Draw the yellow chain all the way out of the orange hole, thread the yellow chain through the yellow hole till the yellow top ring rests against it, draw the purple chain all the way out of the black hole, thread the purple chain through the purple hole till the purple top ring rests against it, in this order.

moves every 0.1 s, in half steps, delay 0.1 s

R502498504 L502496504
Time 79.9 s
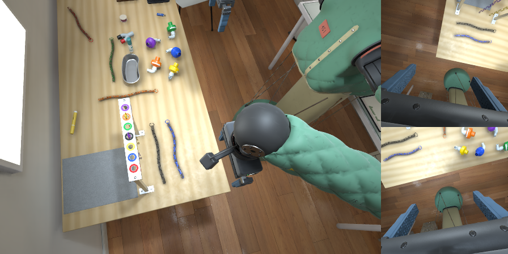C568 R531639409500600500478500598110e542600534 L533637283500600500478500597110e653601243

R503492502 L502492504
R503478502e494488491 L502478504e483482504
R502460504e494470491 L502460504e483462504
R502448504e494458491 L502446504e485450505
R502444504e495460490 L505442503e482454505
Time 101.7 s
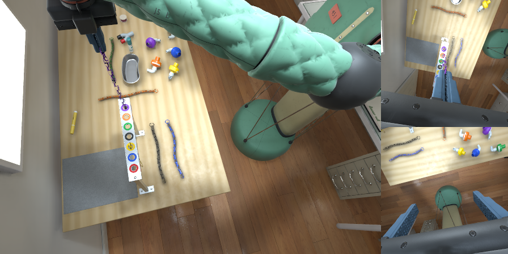C568 R531621410500600500478500598110e542582534 L454609340500600500597500523002e576578306

L502602497e480556494
L504612498e479562492
L503616499e481566493
L504616500e479566496
L504614500e479568499
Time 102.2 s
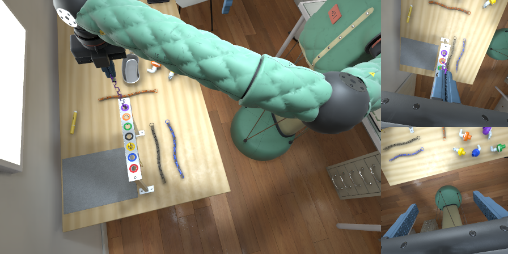C568 R531622410500600500478500598110e542582534 L453637340500600500597500523002e575589299

L504612500e479566503
L503614499e476570508
L503604499e476568511
L503586499e480558513
L503564499
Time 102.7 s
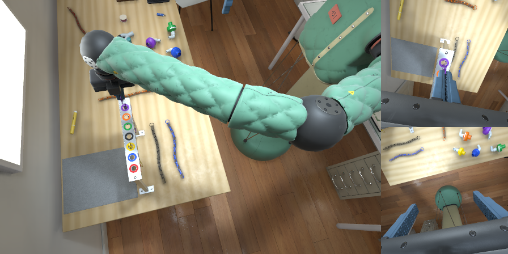C568 R531622410500600500478500598110e542582534 L454667340500600500597500523002e574602295

L503544499
L504528500
L504514500
L504506500
L503502499
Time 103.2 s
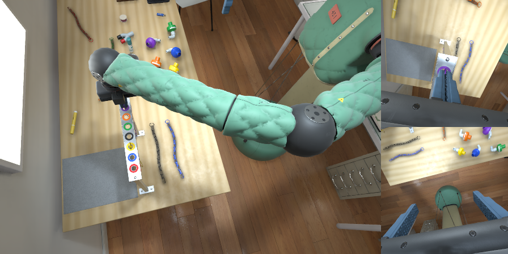C568 R531621410500600500478500598110e542582534 L454676340500600500597500523002e573606295

hold
hold
hold
hold
L503498502500500500531
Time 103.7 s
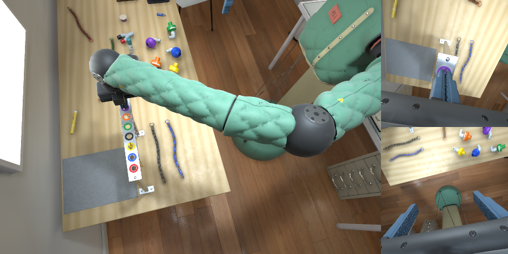C568 R531621410500600500478500598110e542582534 L454677340500600500597500523002e573606295

hold
hold
hold
L503496499
hold
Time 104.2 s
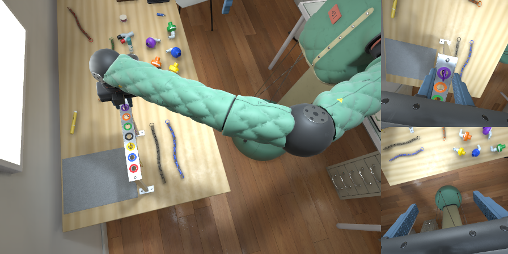C568 R531622410500600500478500598110e542582534 L454677340500600500597500523033e573606295

L504484500
L504464500
L509436501502500501540e493480519
L518412505500500500540
L531396510499500502540
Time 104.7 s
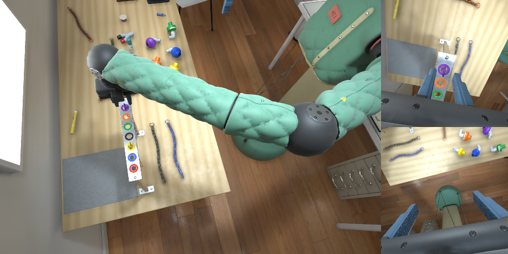C568 R530622410500600500478500598110e542582534 L454668340500600500597500523033e575600294

L544400516500500500540
L547418516500500500540e510470499
L544440513500500500529e506476502
L531464510
L516486505
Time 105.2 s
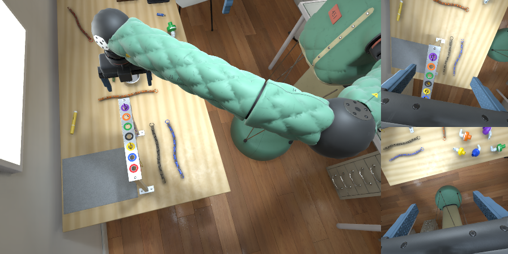C568 R531621410500600500478500598110e542582534 L465647344499600500597501523110e581590289

hold
hold
hold
hold
hold
